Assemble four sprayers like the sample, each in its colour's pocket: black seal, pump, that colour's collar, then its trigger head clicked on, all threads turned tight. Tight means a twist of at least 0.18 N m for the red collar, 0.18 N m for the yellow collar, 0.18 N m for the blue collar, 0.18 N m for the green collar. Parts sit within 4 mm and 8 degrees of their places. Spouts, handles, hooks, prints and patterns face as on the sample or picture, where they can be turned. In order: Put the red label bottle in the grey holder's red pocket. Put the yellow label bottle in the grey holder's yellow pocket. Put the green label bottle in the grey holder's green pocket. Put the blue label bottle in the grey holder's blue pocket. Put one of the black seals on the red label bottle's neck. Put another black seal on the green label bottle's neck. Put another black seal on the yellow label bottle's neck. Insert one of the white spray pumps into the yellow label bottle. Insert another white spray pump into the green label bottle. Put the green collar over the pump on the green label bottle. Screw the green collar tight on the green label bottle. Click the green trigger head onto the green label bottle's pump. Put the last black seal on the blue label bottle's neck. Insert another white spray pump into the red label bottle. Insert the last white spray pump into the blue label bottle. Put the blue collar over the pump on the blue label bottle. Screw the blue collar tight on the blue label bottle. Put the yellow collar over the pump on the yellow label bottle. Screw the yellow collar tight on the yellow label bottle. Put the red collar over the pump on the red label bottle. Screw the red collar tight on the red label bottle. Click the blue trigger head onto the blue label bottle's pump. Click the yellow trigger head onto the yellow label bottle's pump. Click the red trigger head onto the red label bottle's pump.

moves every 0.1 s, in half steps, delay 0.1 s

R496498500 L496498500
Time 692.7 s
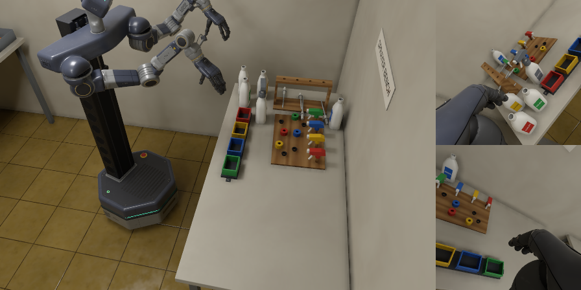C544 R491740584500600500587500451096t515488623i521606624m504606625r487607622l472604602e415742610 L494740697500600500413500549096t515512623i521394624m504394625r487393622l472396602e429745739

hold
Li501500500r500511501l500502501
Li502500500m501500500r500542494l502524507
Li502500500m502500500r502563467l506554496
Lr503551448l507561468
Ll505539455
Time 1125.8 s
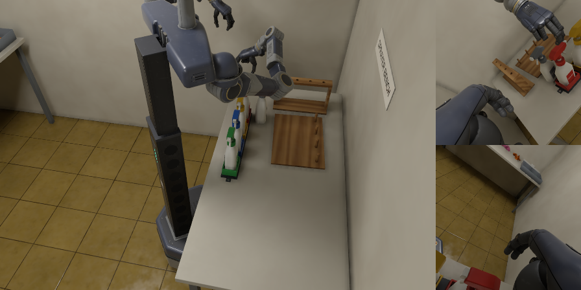C544 R531752634493600501407493536060t515509624i523584626m506584625r490541562l479540556e560721554 L504732706500600500411500545048t515485624i523422626m506421625r490460566l478460559e422682673

R498438496508520507500r500500502l500500502
R498452496506516504500r500500502
R500466496504512502500r500500502
R500482498502506502500
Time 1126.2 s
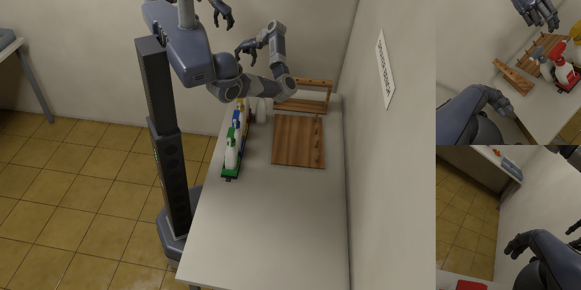C544 R530740634490599507413487548060t515509624i523584625m506584625r490541564l478540559e563720550 L504732706500600500411500545048t515485624i523422626m506421625r490460566l478460559e422682673

Rl500499501
Rr500499501
hold
Rl501500500
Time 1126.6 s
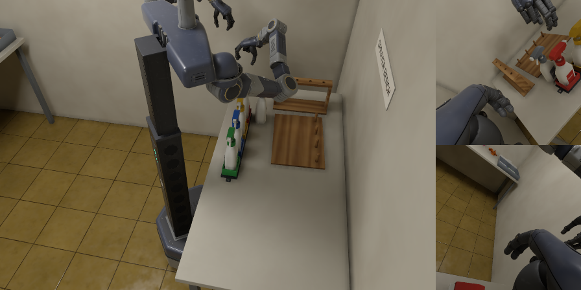C544 R531739634489599508414486549060t515509624i523584625m506584625r490540566l478539560e564720549 L504732707500600500411500545048t515485624i523422626m506421625r490460566l478460559e422682673

R498498496
hold
hold
hold
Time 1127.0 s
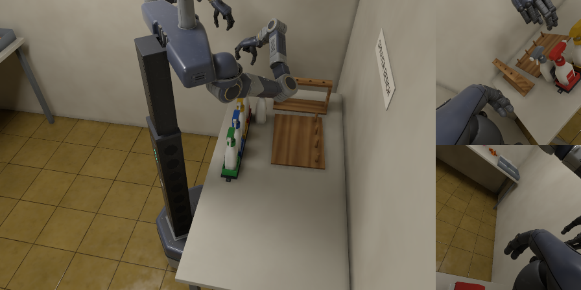C544 R531739634489599508414486549060t515509624i523584625m506584625r490540566l479539559e564720549 L504732706500600500411500545048t515485624i523422626m506421625r490460566l478460559e422682673

hold
hold
hold
hold
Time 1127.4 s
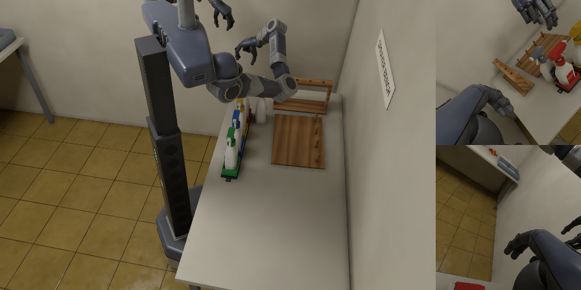C544 R531739634489599508414486549060t515509624i523584625m506584625r490540566l479539559e564720549 L504732706500600500411500545048t515485624i523422626m506421625r490460566l478460559e422682673

done
